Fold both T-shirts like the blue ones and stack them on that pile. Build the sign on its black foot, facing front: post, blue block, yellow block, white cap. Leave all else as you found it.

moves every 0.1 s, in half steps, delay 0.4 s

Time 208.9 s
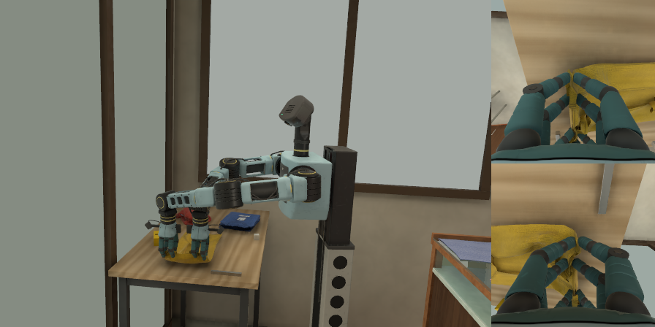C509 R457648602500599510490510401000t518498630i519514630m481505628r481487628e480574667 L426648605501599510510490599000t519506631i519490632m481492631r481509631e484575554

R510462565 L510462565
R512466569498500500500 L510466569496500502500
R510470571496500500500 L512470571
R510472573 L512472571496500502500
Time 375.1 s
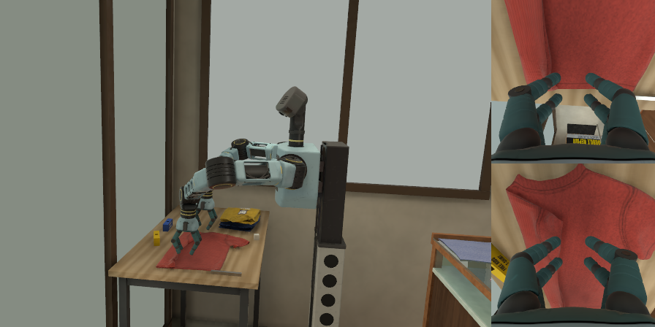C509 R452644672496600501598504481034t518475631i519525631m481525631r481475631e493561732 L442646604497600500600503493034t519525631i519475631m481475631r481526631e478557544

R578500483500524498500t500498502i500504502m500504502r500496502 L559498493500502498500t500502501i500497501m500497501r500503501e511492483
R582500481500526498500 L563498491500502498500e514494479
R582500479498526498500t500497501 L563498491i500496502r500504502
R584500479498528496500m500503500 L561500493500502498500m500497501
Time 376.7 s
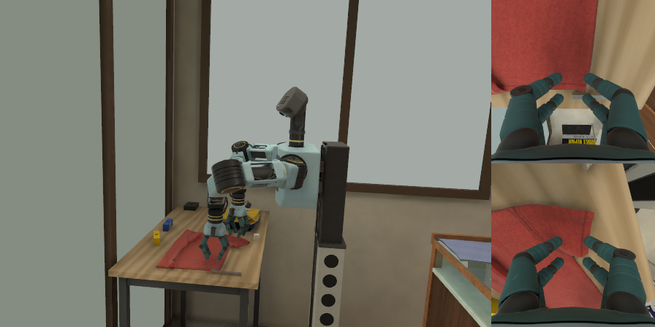C509 R493650661500600500578500437029t518477631i519523631m481523631r481477631e493566732 L471651601500600500599500489030t519523631i519477631m481477631r481523631e485560535

hold
hold
hold
R502502500 L502502500
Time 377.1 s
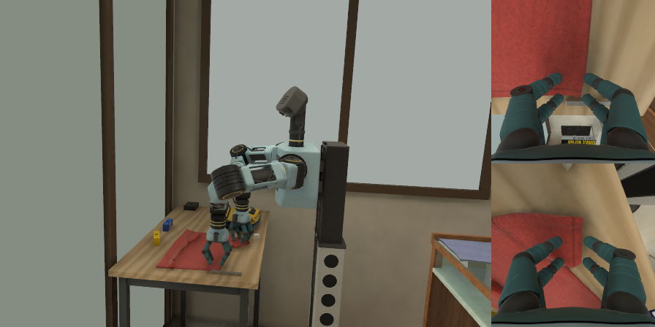C509 R496655660501600500574500433029t518477631i519523631m481523631r481477631e492569730 L473655600500600500599500489030t519523631i519477631m481477631r481523631e485562534

R502512500 L502512500
R502524500 L502524500
R502530500 L502528500
R502528500 L502524500
R502520500 L502510500
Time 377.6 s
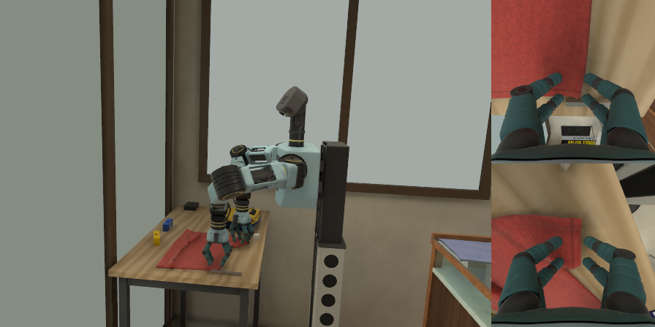C509 R496655660501600500574500433029t518477631i519523631m481523631r481477631e492570730 L473655600500600500599500489030t519523631i519477631m481477631r481523631e484563535

R502512500 L502504500
R502508500 L502502500
Rt500499500
hold
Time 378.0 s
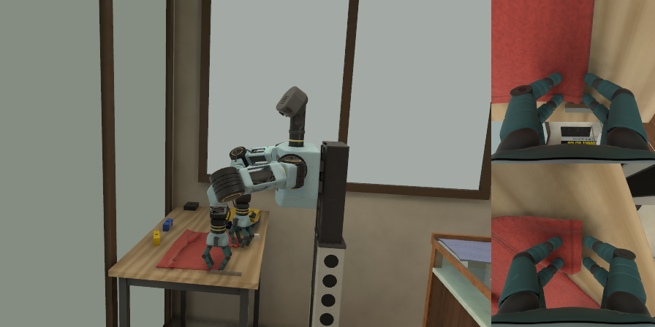C509 R496659660501600500574500433029t518477631i519523631m481523631r481477631e492572729 L473659600500600500599500490030t519523631i519477631m481477631r481523631e484565536

hold
R502506502t500503501i500495500m500496501r500504501 L500502502t500496500i500505500m500505500r500494500
R500504502500500500500 L498502502500500502500
R500504504t500504501i500494500m500495500 L498504502t500496500i500505500r500494500
R500504504500500502500t500505500i500494500m500494500r500505500 L498504500500500504500t500496500i500505500m500505500r500494500
R500504504502500502500t500505500i500495500m500494500r500505500 L498502500t500496500i500505500r500494500
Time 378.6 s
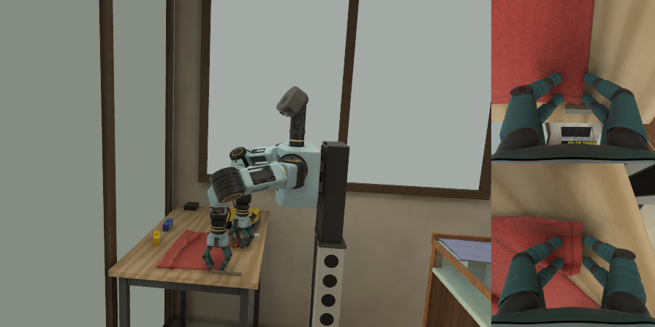C509 R496660660500600500574500433029t519478630i519523631m481523631r481477631e492572729 L473659600500600500599500490030t519523631i519477631m481477631r481523631e484565536

R498504504t500505500i500494500m500494500r500505500 L496502500500500504500t500496500i500505500m500504500r500494500
R498502504502500502500t500505500i500494500m500494500r500505500 Lt500496500i500505500m500504500r500494500
R498502504502500502500t500505500i500494500m500494500r500505500 L496504500502500504500t500496500i500505500m500504500r500494500
R498504504502500502500t500505500i500494500m500494500r500505500 L496504500t500496500i500505500m500504500r500494500
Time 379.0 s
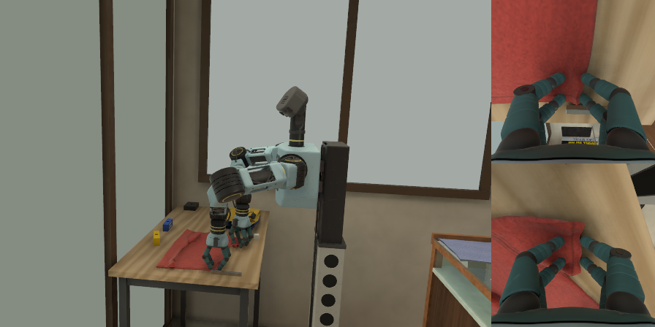C509 R496659661499600501574502433018t519482631i519516631m481517631r481482631e492572729 L473660600498600500599502490019t519517631i519482631m481482631r481516631e484565536

R498504504502500502500t500505500i500494500m500494500r500505500 L496502500502500504500t500496500i500505500m500504500r500494499
R498504504504500502500t500505500i500494500m500494500r500505500 L494504501500500504500t500496500i500505500m500505500r500494499
R496502506t500506500i500494500m500494500r500505500 L494502501500500504500t500496500i500505500m500505500r500494499
R497504506502500502500t500506499i500493499m500493499r500506499 L496502502500500504500t500495500i500505500m500499500r500494500
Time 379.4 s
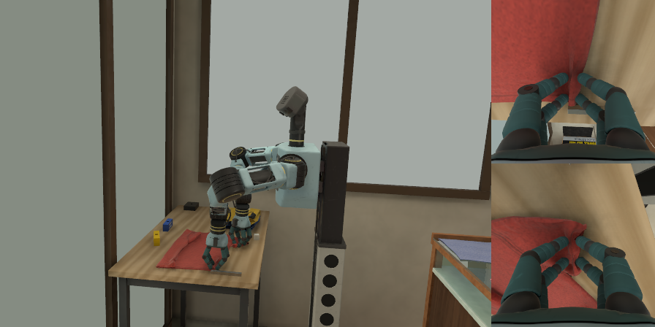C509 R495659661497600502574504433006t519487631i519510632m481510632r481487631e491572729 L472660600496600500599504490010t519512631i519487631m481486631r481510632e484565536

R498504504502500502500t500501499i500497499r500507499 Lt500495500i500506500m500499500r500493499
Rm500496498r500505499 Lt500494500i500507500
Rt500513494i500482490m500481490r500517491 Lt500494497i500509496m500509497r500491496
Rt500523488i500469480m500468479r500530481 L498506500t500483491i500524486m500525488r500476486
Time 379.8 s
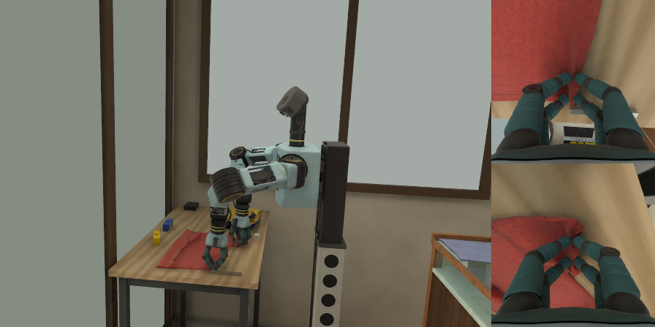C509 R495659662496600504574505433000t519490632i519507633m481507633r481490632e491572728 L471659600494600500599506490002t518509631i519491632m481489632r481507632e484565536

Rt500529482i500461469m500460468r500538471 Lt500474484i500536474m500537477r500465474
Ri500461470m500460469 Lt500472482i500539470m500540473r500461469
hold
Rt500529483 Lm500539473
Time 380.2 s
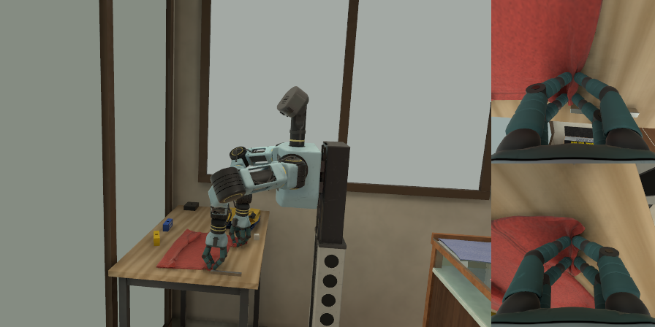C509 R494659662495600504574506433000t519490632i519506632m481507633r481490632e491572728 L471659600493600501599507490000t518508632i519492633m481487632r481504632e484565535

Li500538471
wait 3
R496492504500496500500 L500498500
R492482505500492500500 L498494502
R486464505500486500500 L496484502
R480452504500482500500 L494476501
R473444506500478500500 L492472501
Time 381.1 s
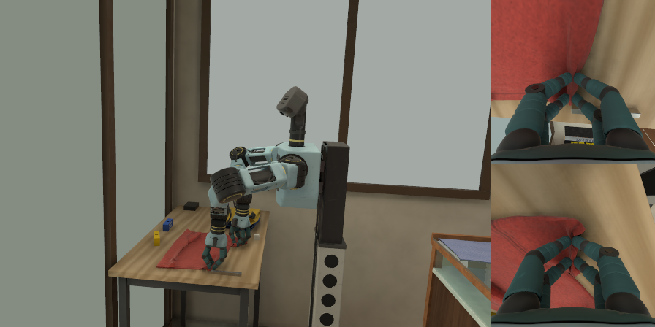C509 R494659662495600504574506433000t519490632i519506632m481507632r481491632e491572728 L470659600493600501599507490000t518507631i519492632m481488631r481504632e484565536

R467444507500474498500 L490472501500502500500
R463446507500470498500 L488474501500502498500
R457450508498466496500 L484476503
R455452508498464496500 L482478502500500496500
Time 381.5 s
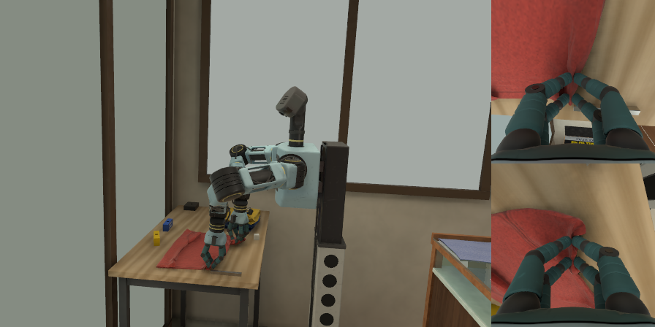C509 R491653663495600504580506440000t519490632i519506632m481507632r481491632e492567730 L469657601493600501599507490000t518507631i519492632m481488631r481504632e484563535

R453456508498464496500 L482480502
R449458508498464496500 L480482502498500496500
R447462508498464496500 L480484502498500496500
R443468507498462498500r500538472 L478486502498500496500
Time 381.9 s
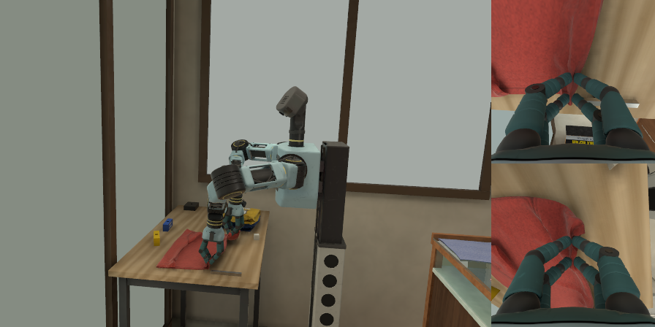C509 R485645664497600502589504454000t519491632i519506632m481507632r481491632e493561733 L467653601494600501599506489000t518507631i519492632m481488631r481504632e484562535

R441476507498460496500 L478490502501500494500
R439486509498460496500 L476494502499500494500
R437492509499460494500 L476498502499500492500
R435500510499462494500 L476500504499500492500
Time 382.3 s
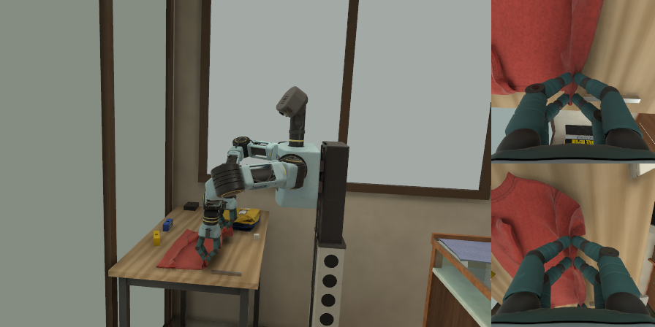C509 R476639665499600501596501472000t519491632i519506632m481507632r481491632e494558734 L464650601497600500599503489000t518507631i519492632m481488631r481504632e484560535

R435506510501464492500e486504479 L476502504499500490500
R435510508501464492500e482506472 L476504504499500490500
R437514509501464492500 L476506504499500490500
R437516507501464492500 L476506502499500492500
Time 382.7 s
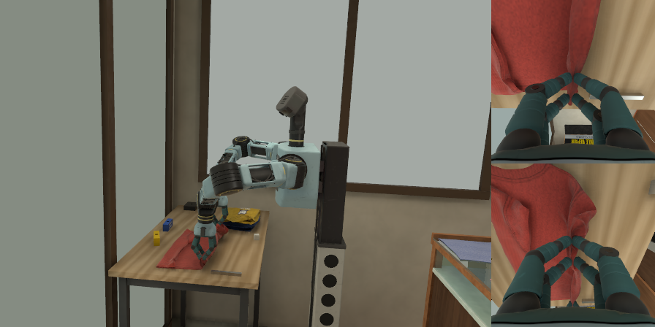C509 R467638666502600500600498493000t519491632i519506632m481507632r481491632e493558733 L460650601501600500599499489000t518507631i519492632m481488631r481504632e483560537

R439520507501464492500 L478506504499500490500
R441524507501464492500 L478508504499500490500
R443528507501466490500 L478512504499500488500
R447534506503470490500 L478514502499500488500
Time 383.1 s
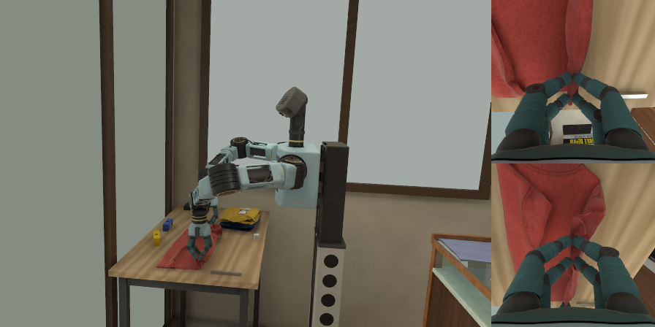C509 R456640667507600501599493512000t519491632i519506632m481506632r481491632e490559728 L456651602506600499599494489000t518507631i519492632m481488631r481504632e481562540

R451540504505474488500 L480518502499500488500
R458544502505478490500 L484518503499500488500
R466544501505480490500 L488518503499500490500
R476538502503484494500 L492516503499500492500
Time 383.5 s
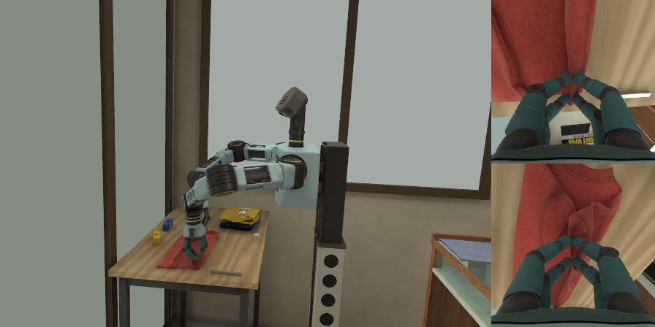C509 R447644668512599504595487529000t519491632i519506632m481506632r481491632e487564721 L452652602513599498599487489000t518507631i519492632m481488631r481504632e479563543

R482530502502488496500 L494514501499500494500
R490520501502492498500
R496510502
hold
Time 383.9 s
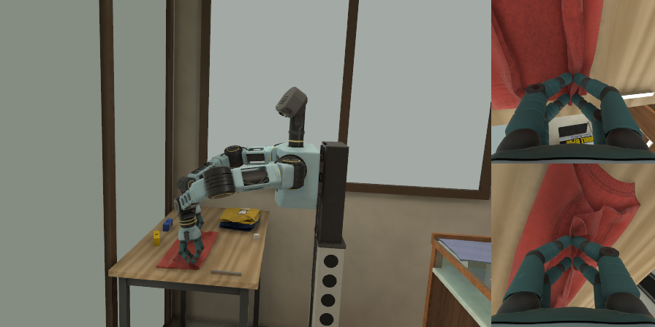C509 R441650668518598508590481539000t520491632i519506632m481506632r481491632e484569713 L450655602519598498598481489000t518507631i519492632m481488631r481504632e477566547

hold
hold
hold
L502498500500500498500
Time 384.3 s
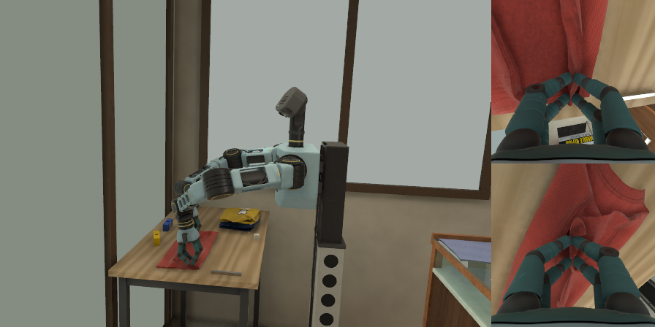C509 R440653668519598509588479542000t520491632i519506632m481506632r481491632e484571710 L449657602520598498597480489000t518507631i519492632m481488631r481504632e476567548

hold
hold
hold
hold
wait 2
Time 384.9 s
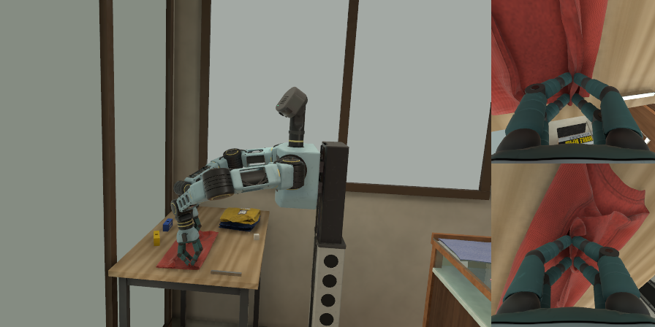C509 R440653668518598509588479542000t520491632i519506632m481506632r481491632e484571710 L449656602521598498597479489000t518507631i519492632m481488631r481504632e476567548

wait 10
R500498500498500502500t499528483 L500498502500500502500r500462469
R500498498498500504500t499520488i500471479m500470479r500529481 L498498502500500504500t500481489i500529480m500530482r500471479
R498498498t499501496i500495493m500494493r500506494 L494498501501500506500t500500497i500506494m500509495r500495494
R498498496497500506500t499487500i500516499m500515499r500487499 L494498501501500506500t500515500i500487499m500491500r500516499
R498498498497502506500t499483500i500520500m500519499r500483500 L494498501501500506500t500518500i500483500m500487500r500520499
R498498496497502506500t500484501i500521501m500520500r500482501e500494502 L494498501501500506500t500517501i500482501m500484501r500521500e499492506
R498500498497502506500t500493500i500510500m500510500r500491500e500492500 L494498501499500506500t500507500i500491500m500491500r500511499
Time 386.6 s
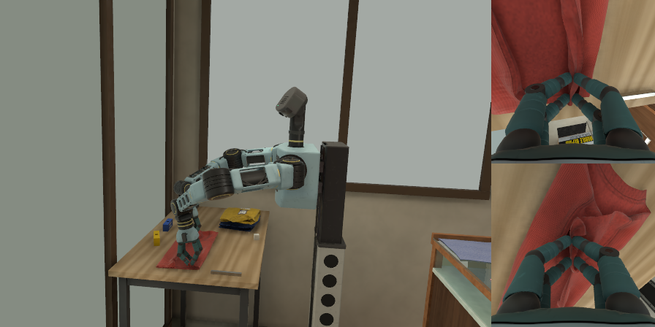C509 R439653668517598509589481542000t519491631i519506631m481507632r481491631e484571710 L448656603520598498597480489000t518507631i519492631m481489631r481505632e476567548

R496500498497502506500t500499500i500503500r500497500 L494496501499500506500t500501500i500497500m500497500r500503500
R494500497497500506500 L492496501499500506500
R488498495496502506500r500501500 L490498503501500508500m500501500
R482498494495502508500m500499500 L486498503501500508500r500499500
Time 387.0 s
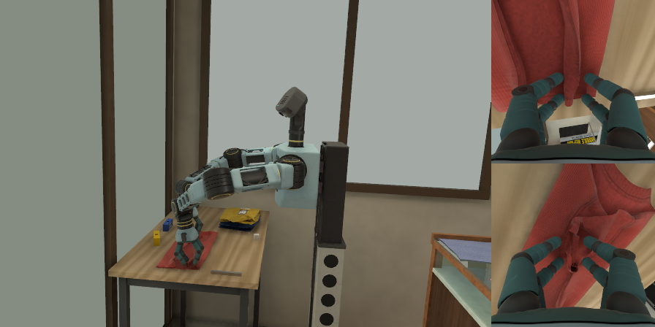C509 R438653667514599507589484542035t519474631i519525631m481525631r481474631e484570711 L447656603517599498598483489034t518526631i519476631m481475631r481525631e476566548

R477498492495502508500 L484498503501500510500
R475498490495502512500 L478496504501500512500
R475496486495504514500 L476496504501498514500
R485490483495508512500 L474492502501492512500
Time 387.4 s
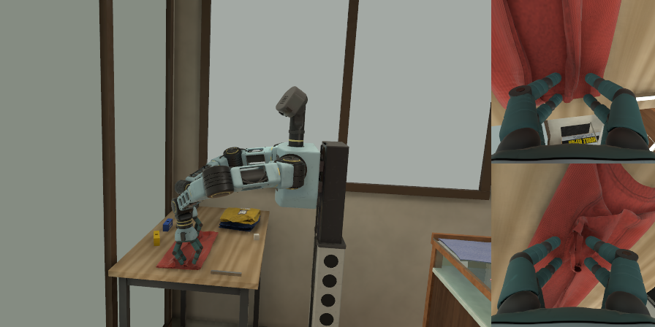C509 R437653666512599505590487541034t519475631i519525631m481526631r481475631e484570711 L445656603513599499599487489033t518525631i519475631m481475631r481525631e476565548

R494484481497512510500 L476486500501488510500
R500476480497516508500 L478480500501486508500
R504472482497516506500 L482476498501484506500
R503468484498514504500 L486474499500486504500
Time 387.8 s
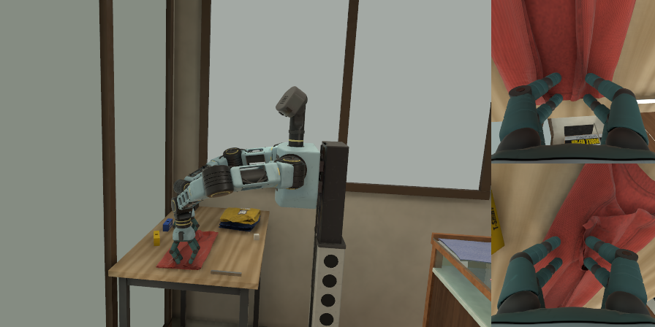C509 R432653664506600503591494540034t519475631i519525631m481525631r481475631e484570710 L441656603507600499599493490033t518525631i519475631m481476631r481524631e476564548

R505468486498512504500 L490472499500488504500
R505468486500510504500 L494472499500490504500
R507468487500510504500 L496472498500490504500
R507468489500510502500 L498474498500490504500
